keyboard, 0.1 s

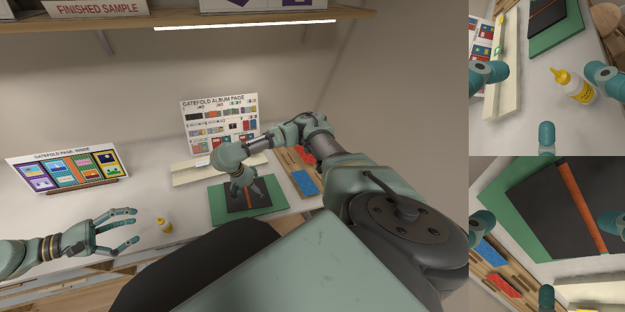R 74 577 330, 43 90 7, -58 22 79, 100, tips 0 -58 146, 50 29 146, -50 29 146. L -321 514 161, 78 42 46, 42 18 -89, 76, tips 0 46 147, 40 -23 147, -40 -23 146. Base. Head -29 49. Camera 684, 0 75 66, 100 0 0

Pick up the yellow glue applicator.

L> a3 f7 w1 k1 l3
